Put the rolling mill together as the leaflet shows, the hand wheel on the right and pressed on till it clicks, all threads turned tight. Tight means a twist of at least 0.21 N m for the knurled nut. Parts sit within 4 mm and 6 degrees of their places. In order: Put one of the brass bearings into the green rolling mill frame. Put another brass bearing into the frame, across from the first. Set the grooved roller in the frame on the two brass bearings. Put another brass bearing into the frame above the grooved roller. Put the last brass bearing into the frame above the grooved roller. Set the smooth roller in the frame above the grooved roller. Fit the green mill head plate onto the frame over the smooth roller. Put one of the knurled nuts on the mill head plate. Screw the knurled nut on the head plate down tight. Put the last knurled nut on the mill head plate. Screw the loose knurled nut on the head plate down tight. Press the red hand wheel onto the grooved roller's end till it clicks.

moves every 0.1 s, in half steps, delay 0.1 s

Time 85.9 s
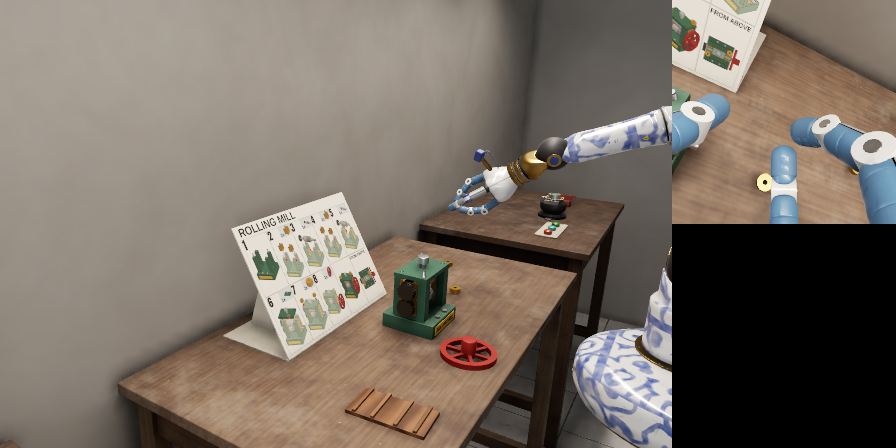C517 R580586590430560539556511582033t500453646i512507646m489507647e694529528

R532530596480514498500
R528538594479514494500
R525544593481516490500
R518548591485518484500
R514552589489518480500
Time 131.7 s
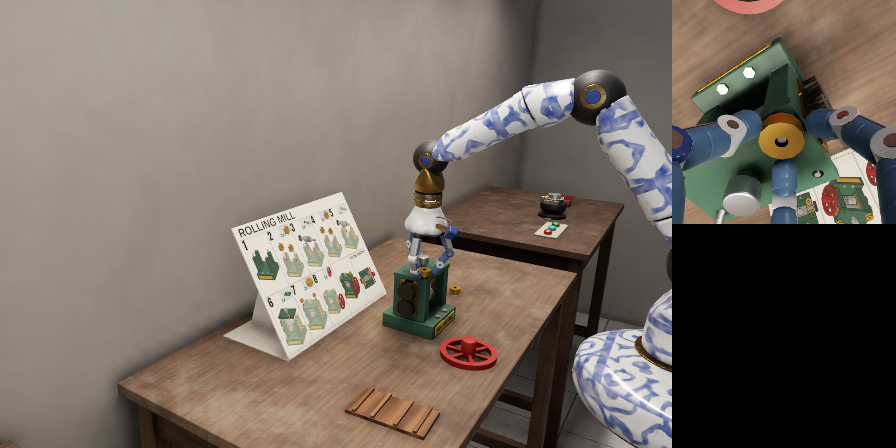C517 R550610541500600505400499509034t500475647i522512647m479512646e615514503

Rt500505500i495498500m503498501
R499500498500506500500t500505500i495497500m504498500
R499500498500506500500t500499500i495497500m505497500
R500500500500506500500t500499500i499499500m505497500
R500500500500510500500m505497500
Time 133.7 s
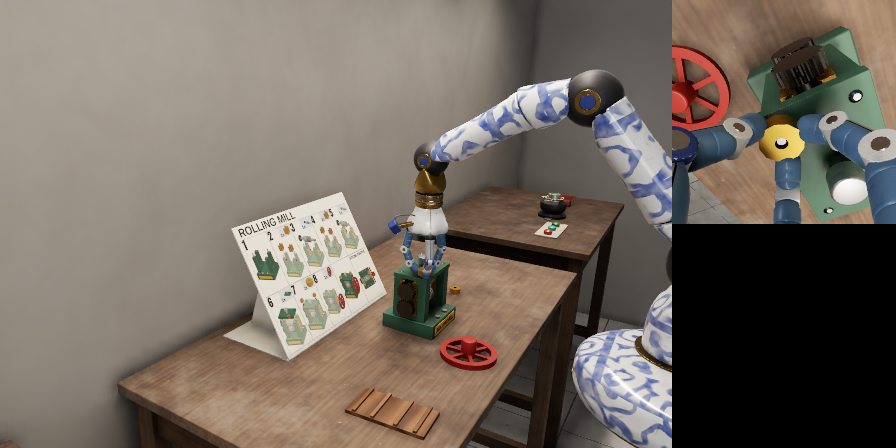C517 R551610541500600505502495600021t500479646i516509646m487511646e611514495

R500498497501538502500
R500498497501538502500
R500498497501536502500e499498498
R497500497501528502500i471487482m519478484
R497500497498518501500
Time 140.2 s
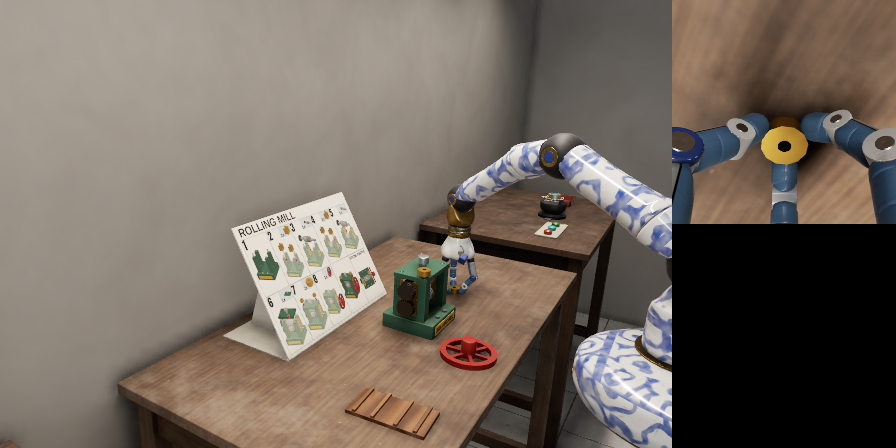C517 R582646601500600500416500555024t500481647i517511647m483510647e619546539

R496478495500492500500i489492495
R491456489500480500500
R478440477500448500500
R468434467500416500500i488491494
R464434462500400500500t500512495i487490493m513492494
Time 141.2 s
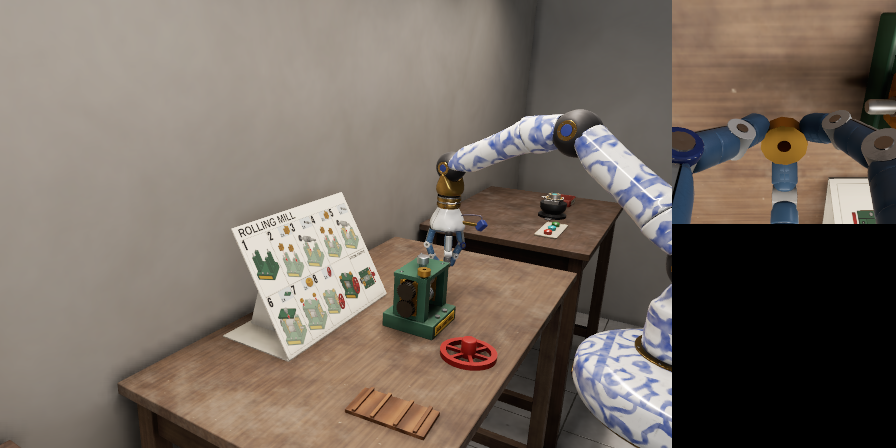C517 R571622589500600501415501447023t500481647i517510647m484510646e623532532

R472448472498396501500
R472446472500398500500
R472446469500396500500i485489491
R468448467500396500500
R461448459500396500500
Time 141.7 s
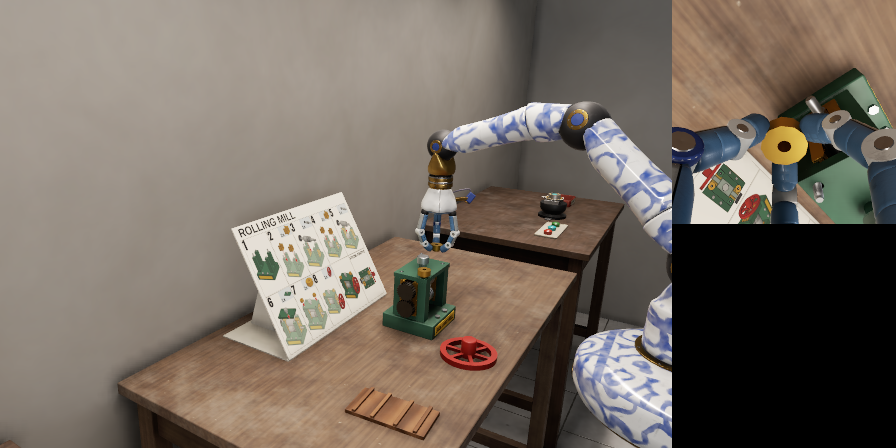C517 R563608581500600501495501400023t500481647i517510647m484510646e624529530

R456454453499402498500
R463482461499426498500
R473514473498454501500
R485518484498478501500
hold
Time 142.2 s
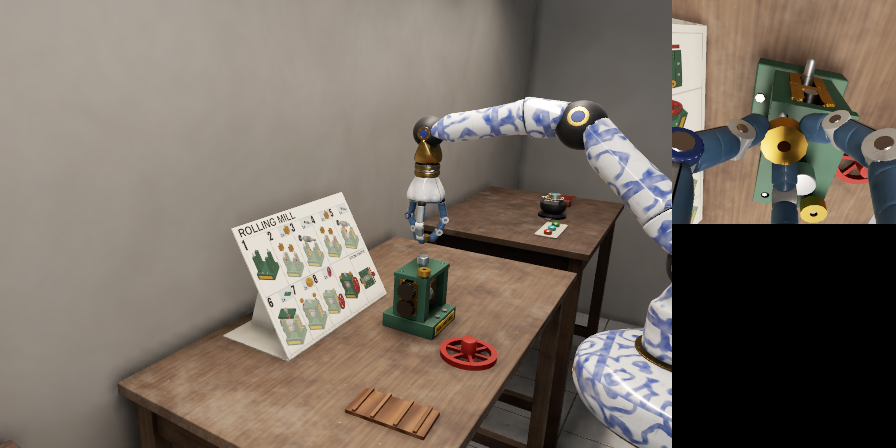C517 R554602572501600500564500423023t500481647i517510647m484510646e622529528

hold
hold
hold
hold
R502514496504500502500
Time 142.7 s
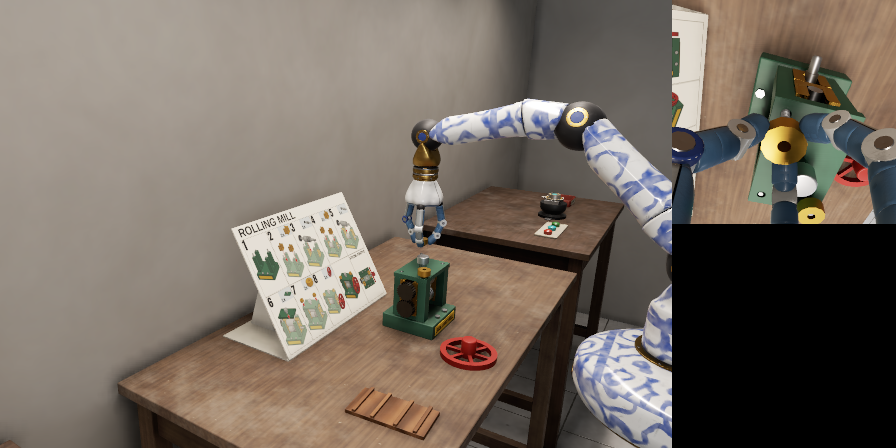C517 R553602571500600500566500425023t500481647i517510647m484510646e621529529

R502526493507500502500
R502526493
R500518497i486488492m513490493
R500516500
R500514500
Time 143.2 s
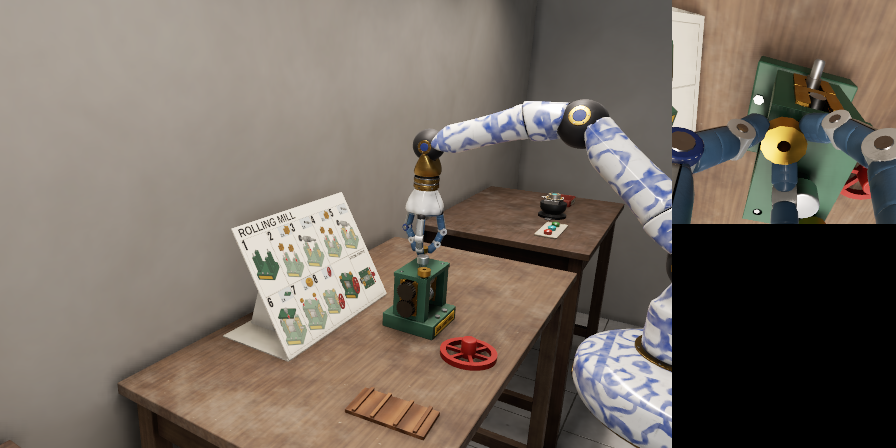C517 R553608570500600503566503425023t500481647i517510647m484510646e622528528

R500508500
hold
hold
R500500500501546502500t500518492i481487489m517488490
R500500500500590503500t500518491i480486488m518487489
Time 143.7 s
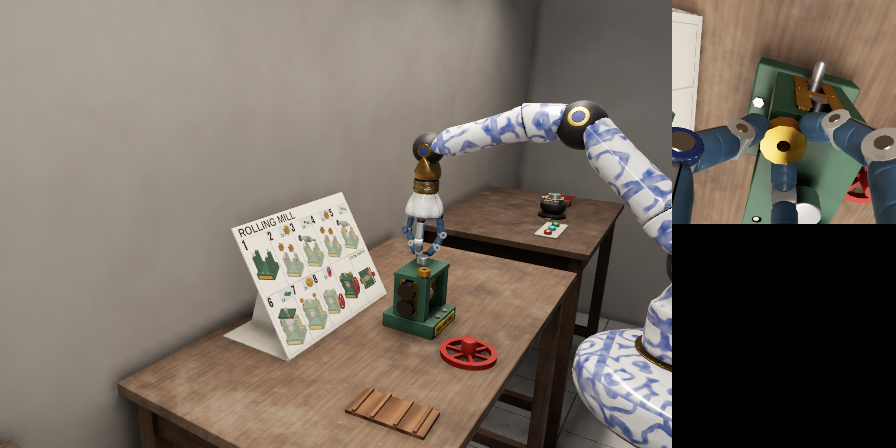C517 R553610570500600503564503423023t500480647i517509647m484510646e622528529

R498500501500610503500
R498500501500610503500
R498500501500612503500
R498500501498612504500
R497500503498612504500
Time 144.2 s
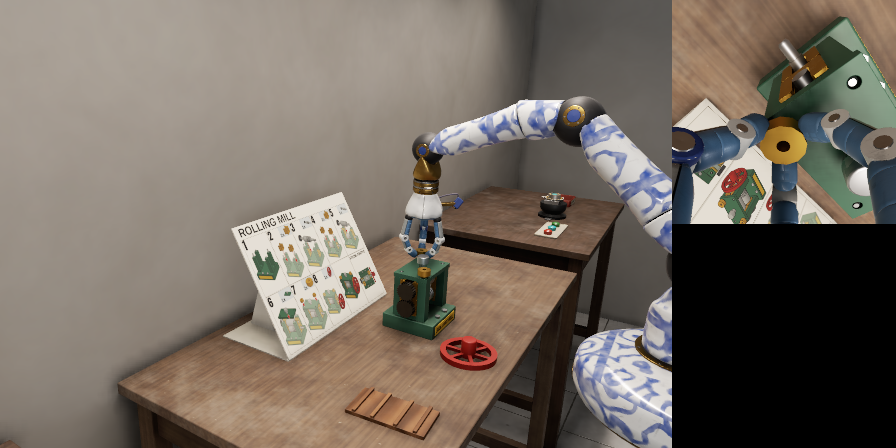C517 R553610570500600504469503405022t500481647i517509647m484510646e619526524

R497502503500610503500
R498502504500610503500
R498500504500612503500
R500502503500612503500
R500502503500610503500
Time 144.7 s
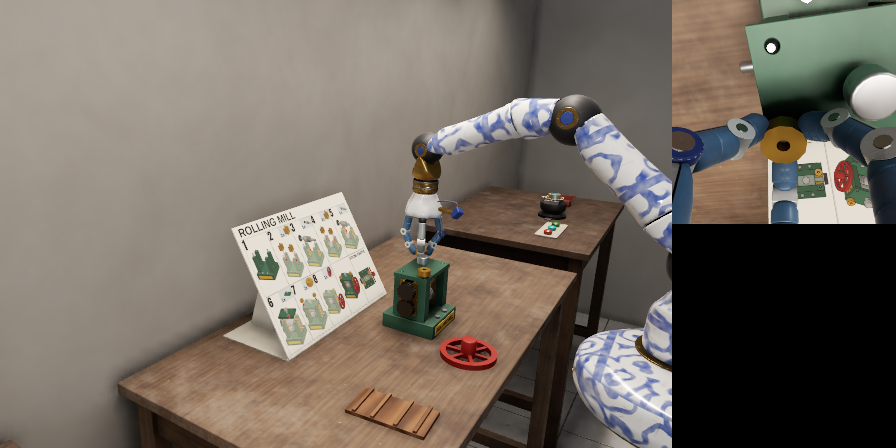C517 R553610571500600503403501478022t500480647i518509647m485510646e614525520

R500502503500610503500i479488488m516486489e490500490
R500502503500612503500
R501502504501612504500
R500502503501610504500
R503502503500612503500
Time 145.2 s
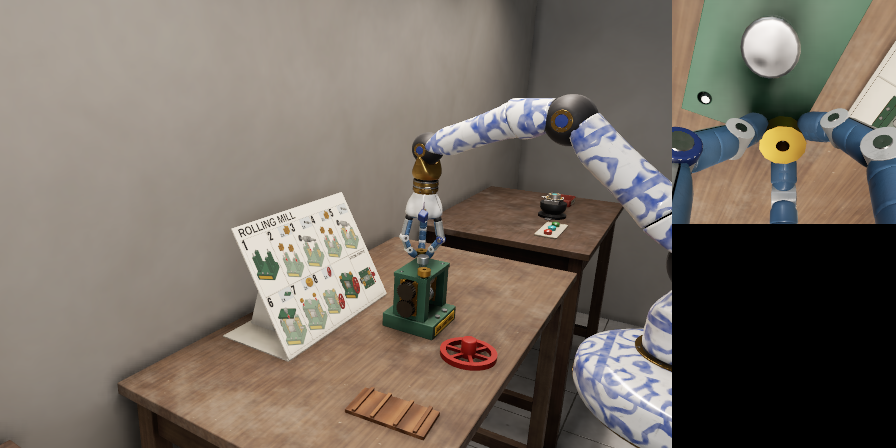C517 R553610571500600503430497571022t500480647i517509647m484509646e611525516

R501502502500612503500
R501502502500610503500
R501502502500610503500
R501502502501612502500
R503502500501612502500
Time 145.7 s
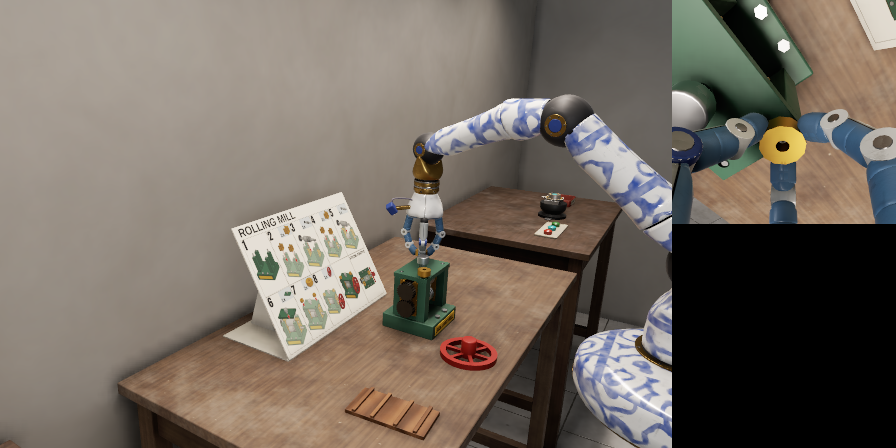C517 R554610571499600502525498597022t500480647i517509647m484509646e607525512

R502502499501612502500
R502502499500610503500
R500502500500610503500
R500504500501612502500
R499504498501612502500
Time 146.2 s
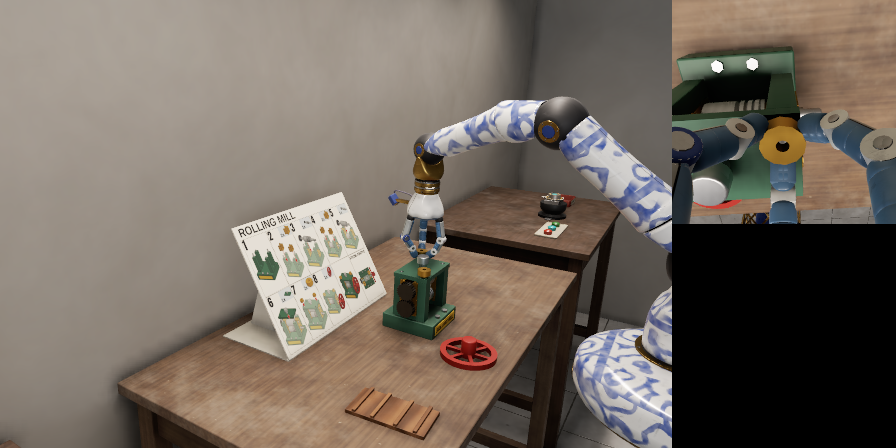C517 R554610570499600503596500529022t500480647i517509646m484509646e603526507

R499502498500604503500t500519491i482487489
R500502500498566501500
hold
hold
hold
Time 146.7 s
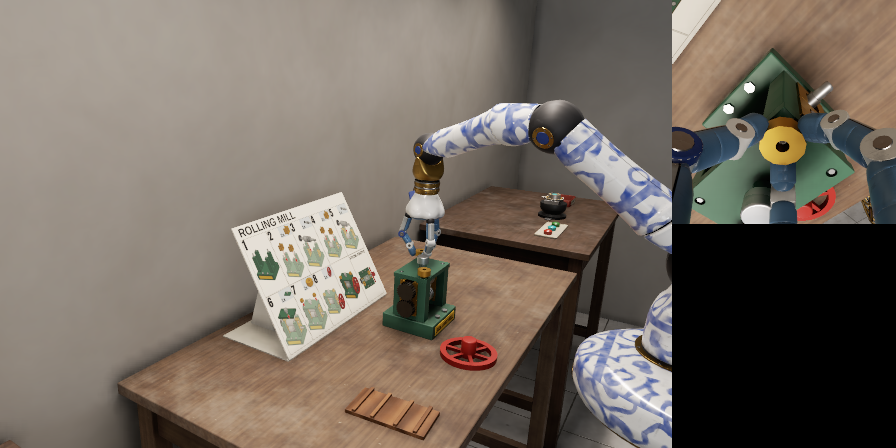C517 R554610570499600503595502469022t500480647i517509647m484509646e600527504

R500500500492500499500t500510496i490493495m509493495
R499498498483496498500t500501500i499500500m501500500
R499494498487482500500t500499500i501501500m499501500
R499490498496462501500t500498500m499501500
R500486500498430504500t500498499i501500499m498501499
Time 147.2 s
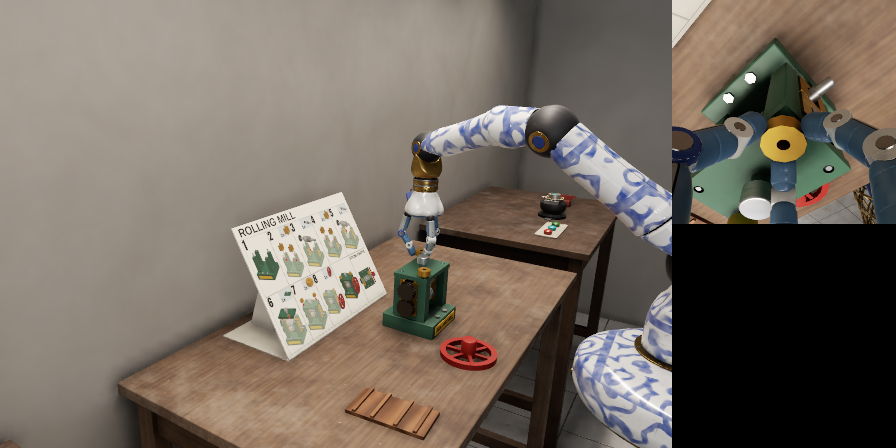C517 R554609570500600495597499477026t500478648i519511647m483510647e600529508

R501484502499402506500t500498499i501500499m497501500
R503488503501388507500t500498500i501499499m497501500
R501494502501384507500i502500500m498501500
R500500503499384506500i501501500
R500500503499386506500m499501500
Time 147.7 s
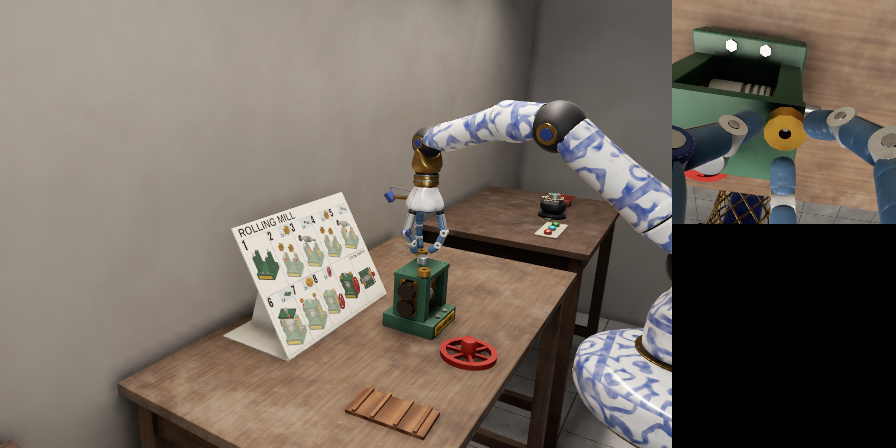C517 R554606570500600495576503565032t500475647i521511647m480511646e604528511

R498498501501386507500
R498498501499384508500t500500499
R498500501498384507500
R500500503499386506500
R498498501501386507500
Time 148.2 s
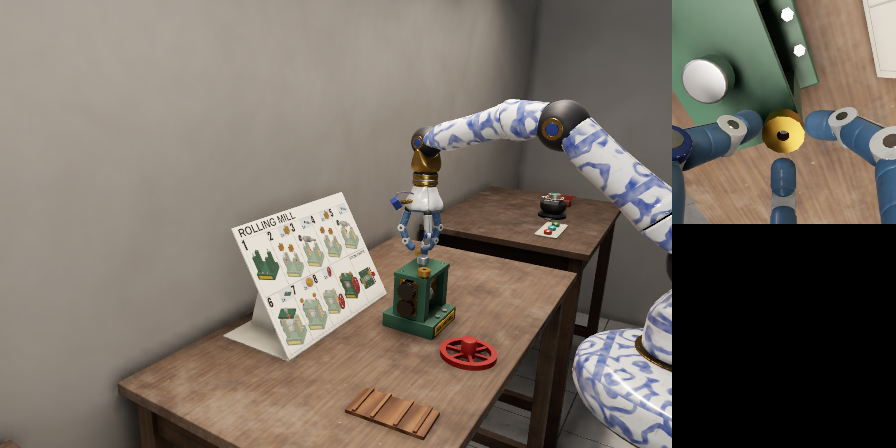C517 R553607571500600495480505598033t500475646i521512647m479512646e608527516

R497498500501386507500m500501500
R497500500501384507500
R497500500501384507500
R499498498499384506500
R500498497499386506500
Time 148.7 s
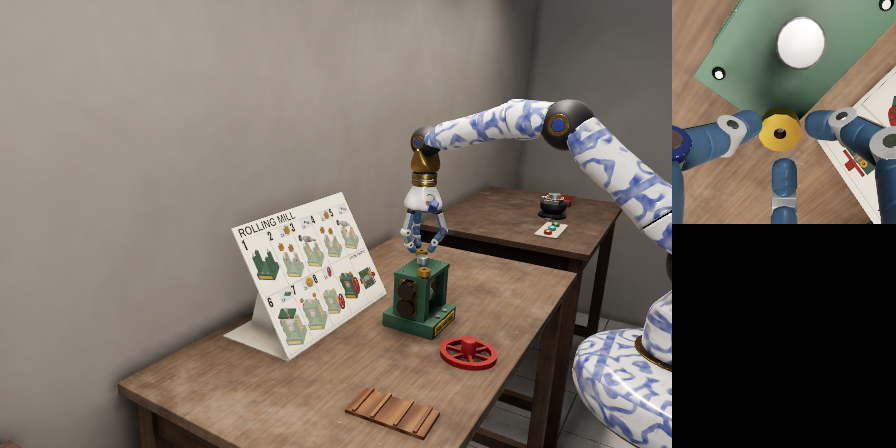C517 R553606571500600495405501530033t500475646i521512647m479512646e611528519

R499500498501386507500
R500500497501386507500
R500498497499384506500
R500498497499384506500
R500500497501384507500
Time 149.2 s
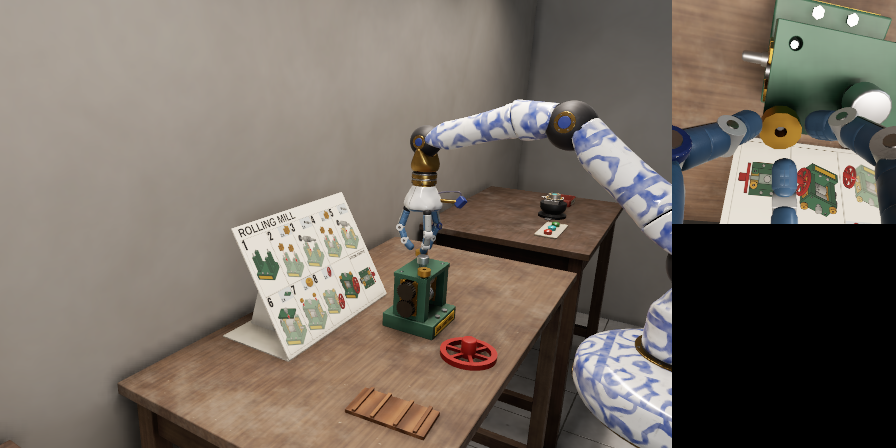C517 R553606570500600495428496431033t500475646i521512647m479512646e615528523

R503500497501386507500
R503502497501386507500
R502508499501384507500
R502514499501384507500
R503516500499394506500
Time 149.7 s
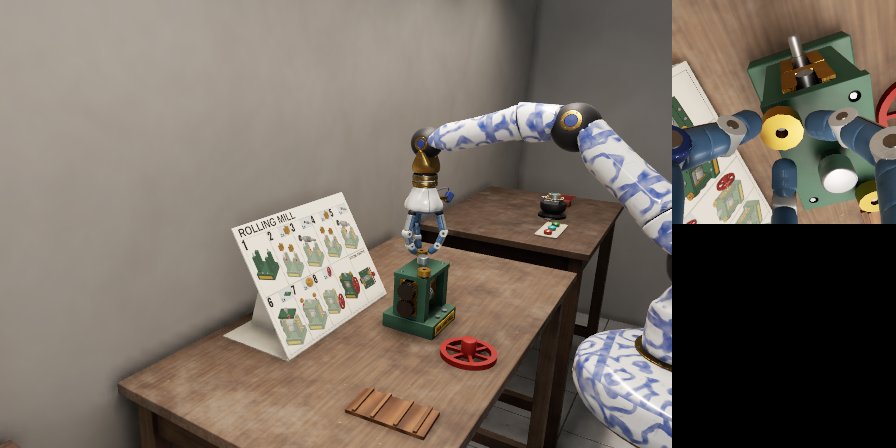C517 R553607570500600495526495404033t500475646i521512647m479512646e619529527

R503510500500434503500
R500502500500474503500
hold
hold
R500502500500504500500t500502500i498499500m502499500
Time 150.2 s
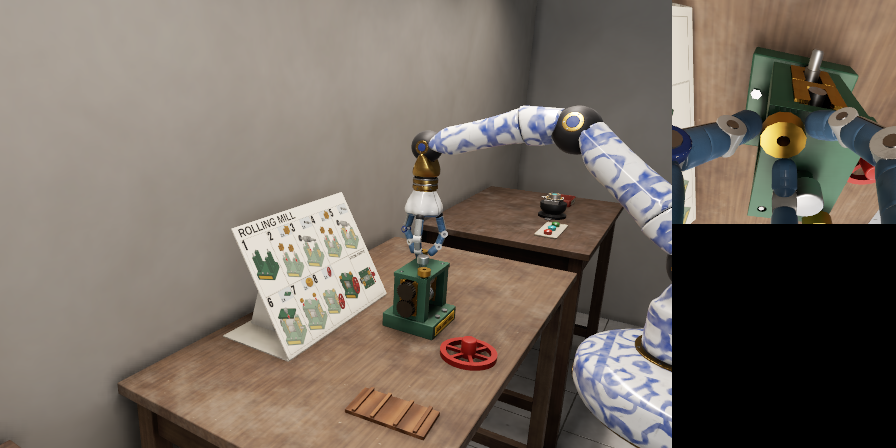C517 R553609570499600495563496422033t500475646i521512647m479512646e621531530

R500504500500506500500t500504500i496497500m503498500
R500502500500506500500m503498500
R500500500500512497500t500499500i500499500m504498500
R498500501499548496500m504498500
R497500500499588496500i501500499m504498500
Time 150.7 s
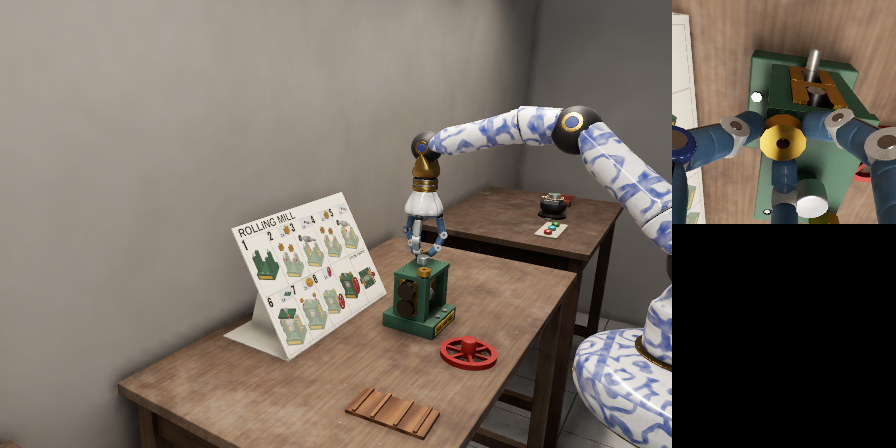C517 R553610570500600495554496416028t500476647i519511647m483510646e620531530

R497500500501606494500m504497500
R498500501499610493500t500506498i492496497m506495497
R498500501499610493500t500512496i484491493m513492492
R500500503499610493500t500517493i478488489m518489488
R500498503499610493500i480489489
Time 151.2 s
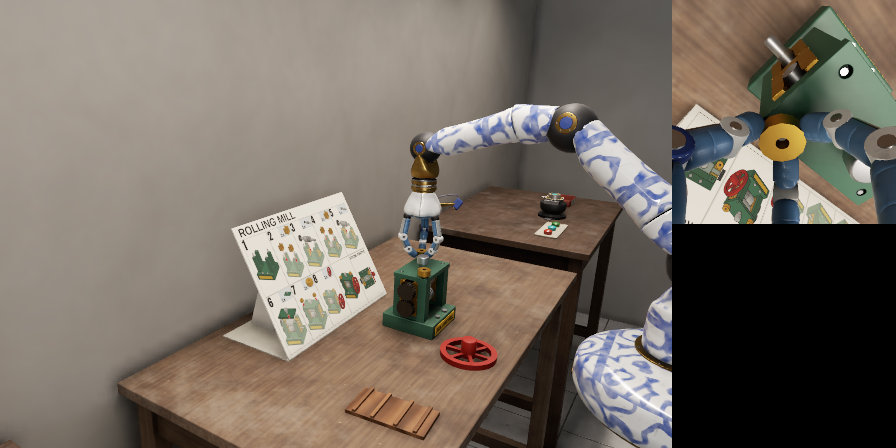C517 R553610570500600495461495408023t500478646i518510646m487509646e617530526

R500498503499610493500m516488489
R500498503501610494500
R501498502501610494500m515488490
R501498502499610493500
R501498502499610493500
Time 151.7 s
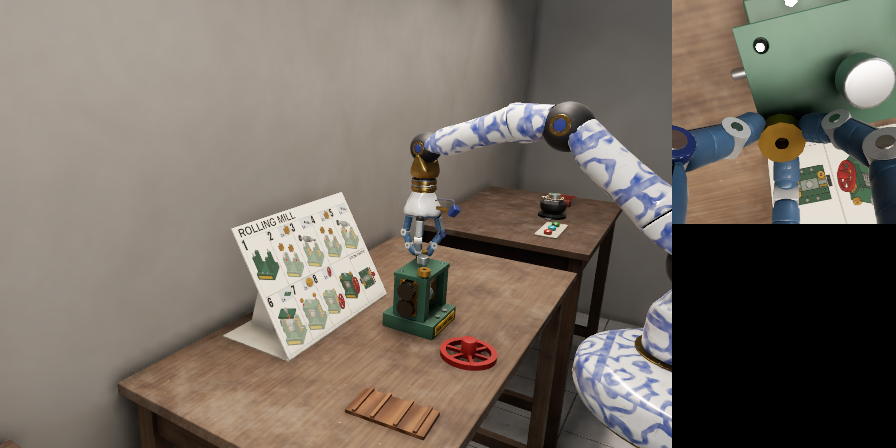C517 R553610571499600495401499485022t500478646i517509646m487509645e613529522

R503498500499610493500
R503500500499610493500
R503500500499610493500
R502498499499610493500
R502500499499610493500m514488491
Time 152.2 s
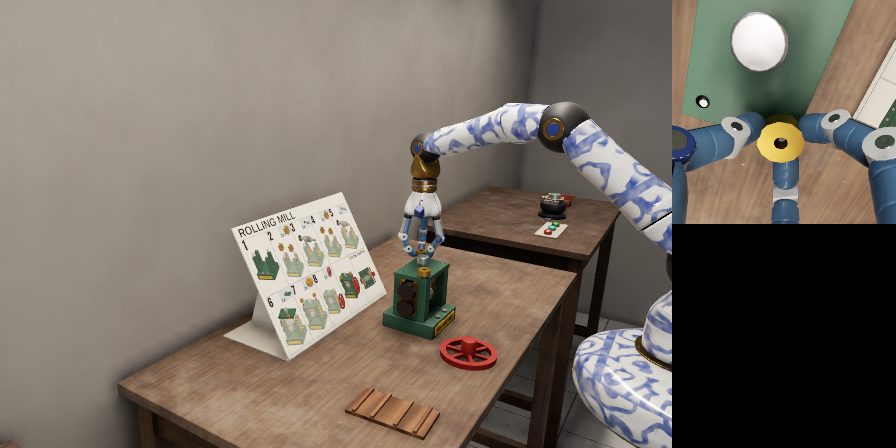C517 R553610571500600495436504576022t500477646i517509645m487509645e609529518

R503500497499610493500
R502500496499610493500i482491491
R502500496499610493500
R499500496501610494500
R499500496501610494500
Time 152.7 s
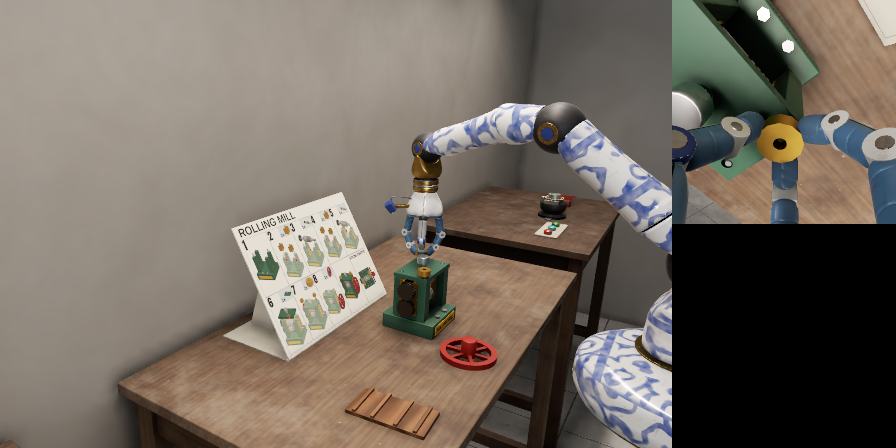C517 R554610571500600495531505595022t500477646i516509645m487508645e605529514

R499500496499610493500
R499500496498610494500t500516492i484489491
R496500495498610494500
R496500495499610493500
R496500495499610493500
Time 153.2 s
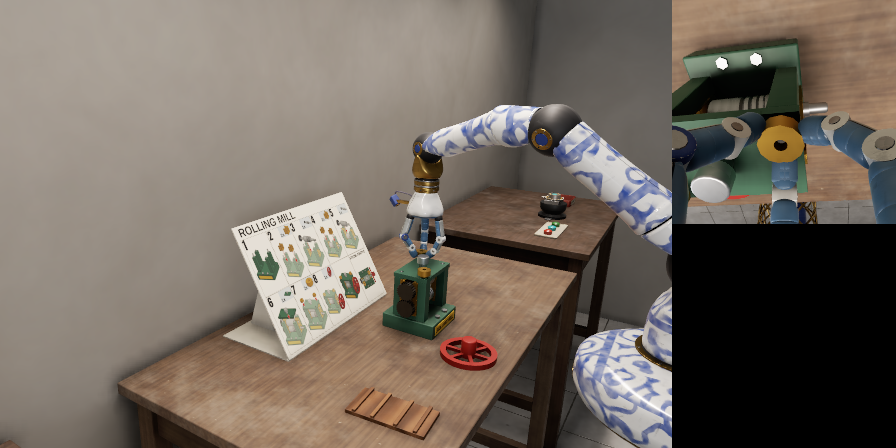C517 R554610570500600495597502523022t500478646i515510645m486509646e602529510

R496500498499602493500
R496500498499564496500
R497500500500524500500i484488490m515487489
hold
hold
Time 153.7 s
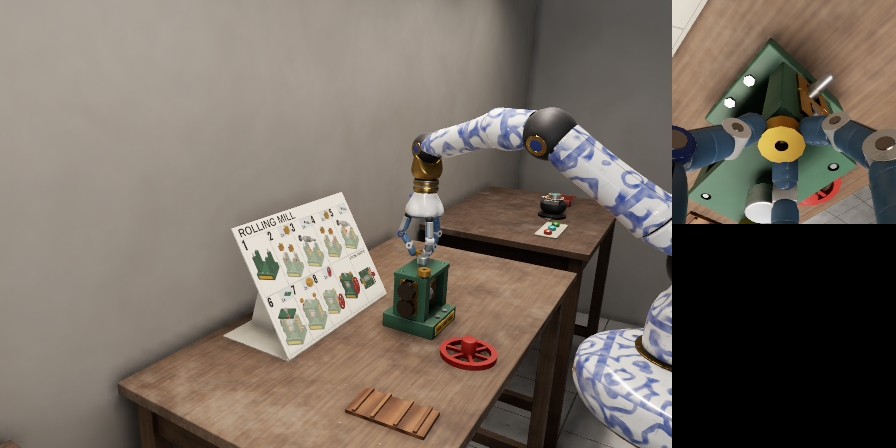C517 R554610570500600495593498464022t500478646i516510645m486509646e599531507

R496498498t500511495i488490493m512490492
R494494499500496500500t500504498i496497498m504496498
R494490499498482501500t500499500i500500501m499500500
R497486500500462503500i501500500m499500500
R500484500499428506500t500497500i500499499m499500499
R501484502501398507500t500498500
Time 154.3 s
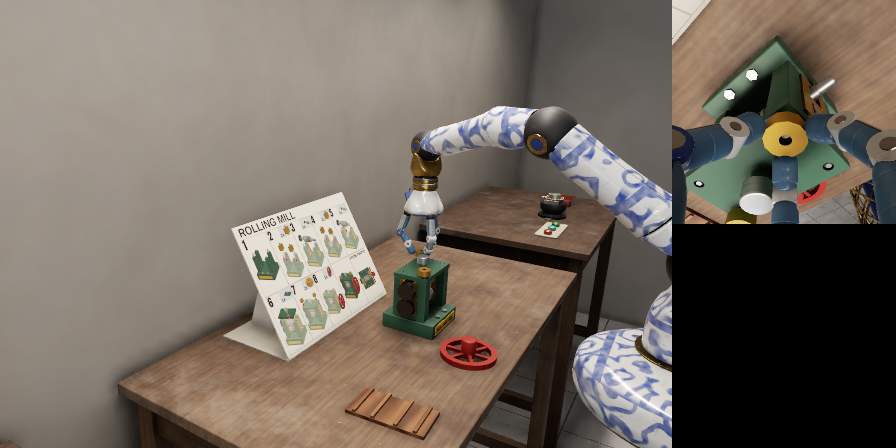C517 R553608570500600495598499483027t500477646i519514647m484510647e599530508

R501490504501384507500t500499500
R500496503501384507500t500502500
R500498503501384507500t500501501i502500501m496502501
R501498502501384507500m495502501
R501500502501384507500t500499501i503501501
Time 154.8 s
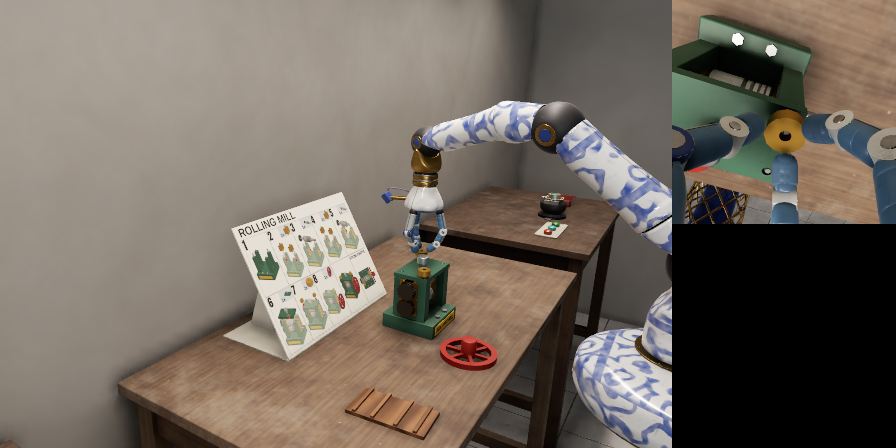C517 R553606570500600495564504577027t500477646i519512646m483511646e604528511

R500500503501384507500t500499500
R500500503501384507500
R498500501499384506500i501500500
R498500501499384506500
R497500500501384507500
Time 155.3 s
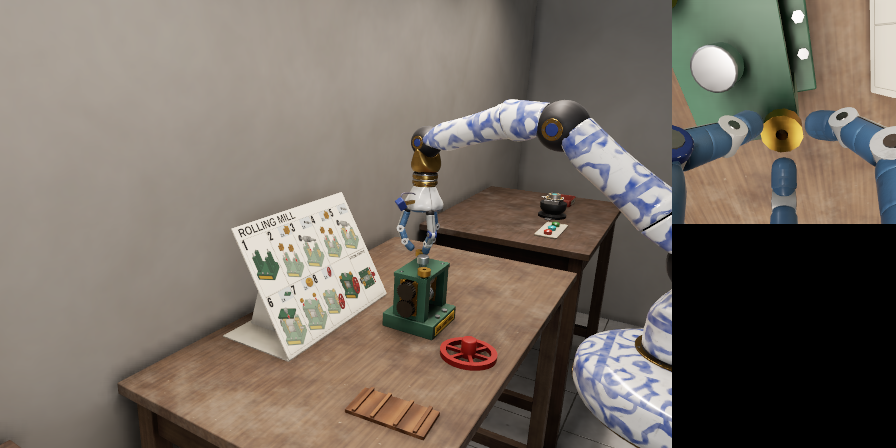C517 R553606571500600495463505593032t500476646i521512647m479512647e608528516

R497498500501384507500
R499498498501384507500
R499500498501384507500
R499500498501384507500
R499498498499384506500
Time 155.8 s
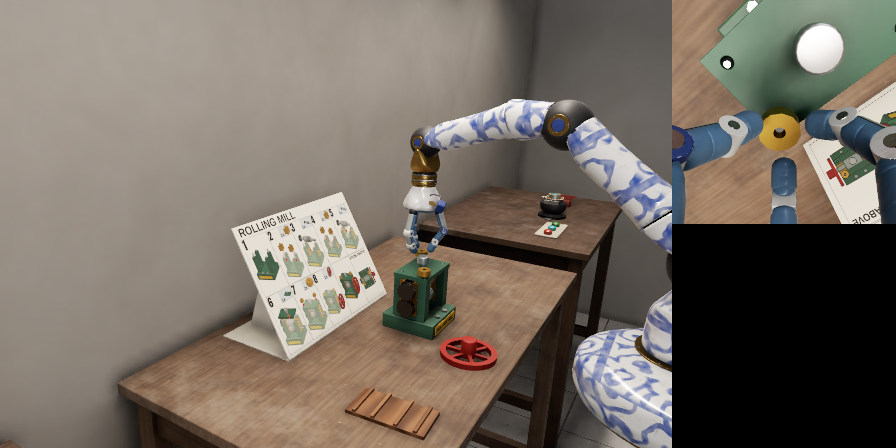C517 R553606571499600495401500512032t500476646i521512647m479512647e611528520

R500498497499384506500
R500500497501384507500
R500500497501384507500
R502500499501384507500
R503500497501384507500
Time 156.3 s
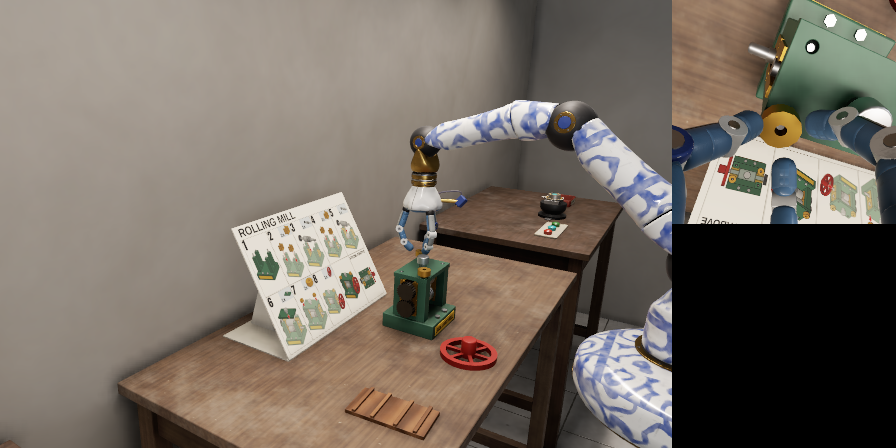C517 R552606570500600495443496418032t500476646i521512647m479512647e615528523

R503504497501384507500
R503508497501384507500
R502512499501384507500
R502514499499392506500
R502512499500432503500
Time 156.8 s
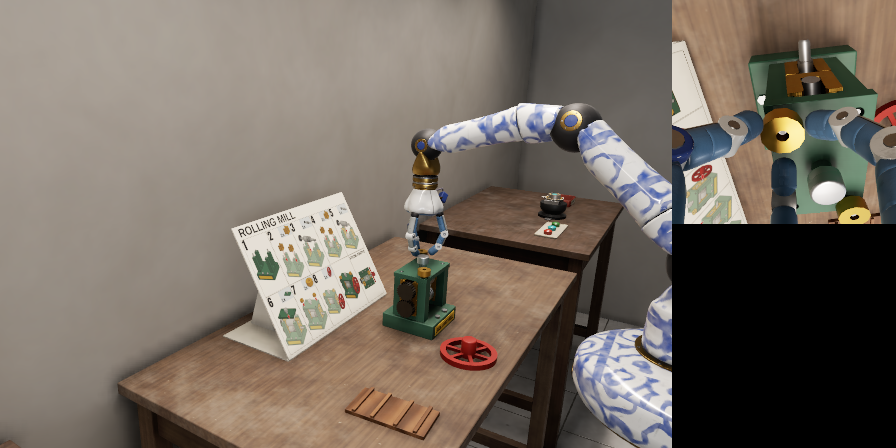C517 R553608570500600495544496410032t500476646i521512647m479512647e619530528

R500504500500474503500
hold
hold
R500502500500504500500t500502500i498499500m502499500
R501502502500506500500t500505500i496498500m504498500
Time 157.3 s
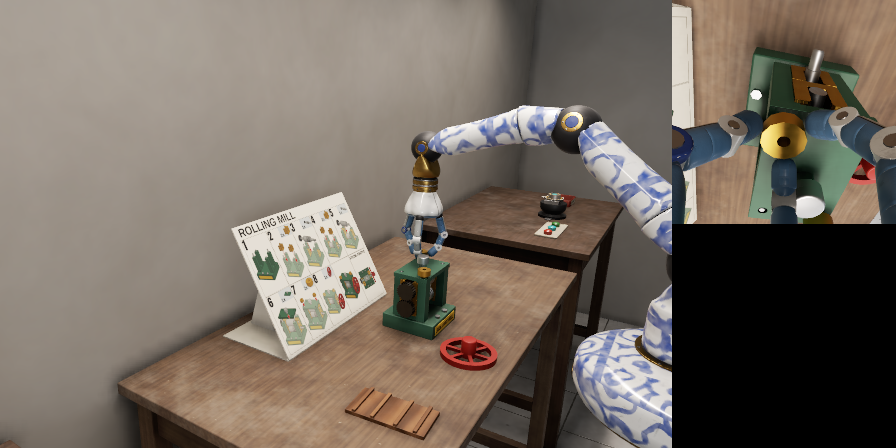C517 R553610570499600495562496422032t500476646i521512647m479512647e620531529

R501500502500506500500
R500500500500512497500t500499500i499500500m504497500
R499500498499548496500m504497500e496502498
R499502498501586494500i500500499m504497500
R498500501501606494500m505498500
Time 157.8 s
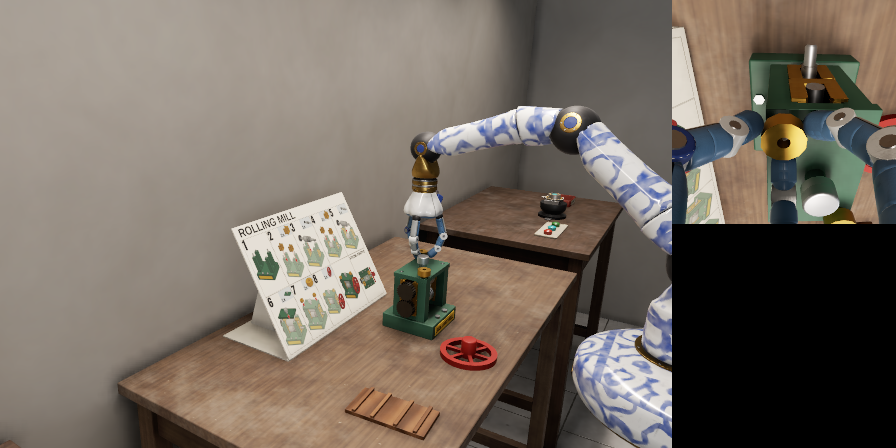C517 R553610570500600494539495408027t500476647i520512647m484509647e620531529

R498500501499610493500t500504499i495497498m505497498
R498500504499610493500t500511496i488493495m512492493
R500500503499610493500t500517493i480489490m518488488
R500500503501612494500t500517493i480488489m519488487
R500498503499610493500t500516493
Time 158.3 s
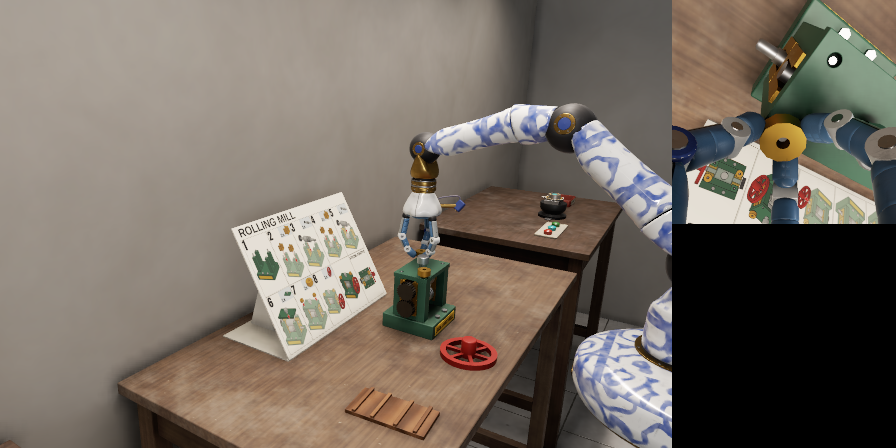C517 R552610570500600495443496418023t500478646i518511646m487509647e616530525

R501498502499610493500
R501500502499610493500
R503498500501610494500i480489489
R502498499499610493500
R502498499499610493500
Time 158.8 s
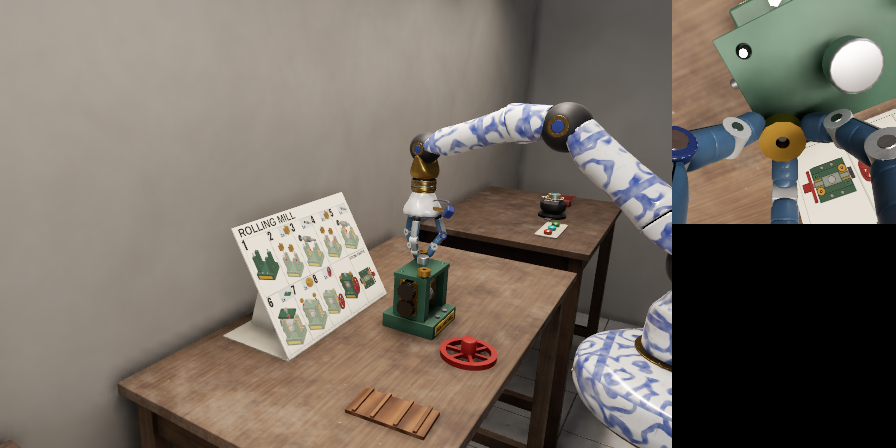C517 R553610571500600495400500506023t500478646i518510646m487508646e612529521

R502500499499610493500
R502500499499610493500
R502500499499610493500m519490489
R500500497499610493500
R500500497501610494500
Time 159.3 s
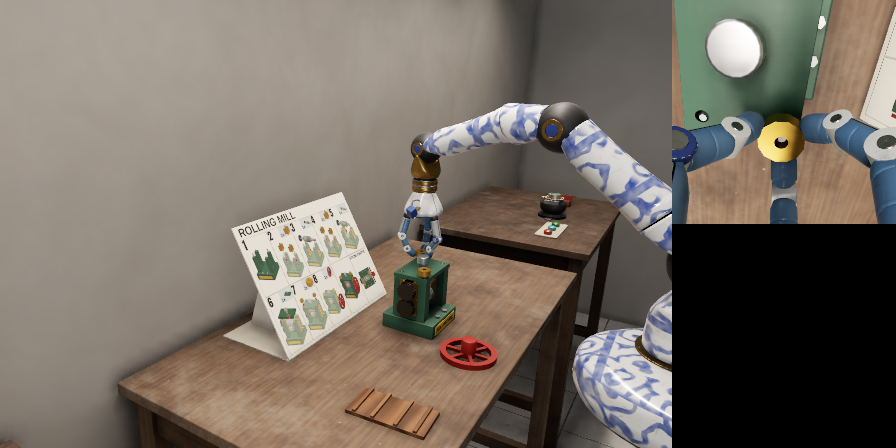C517 R554610571500600495453505588023t500478647i517510645m486508646e608529518

R499500496501610494500
R499500496498610494500
R499500496498610494500
R499500496499608493500t500517492i482489490m519491489
R497500497499610493500
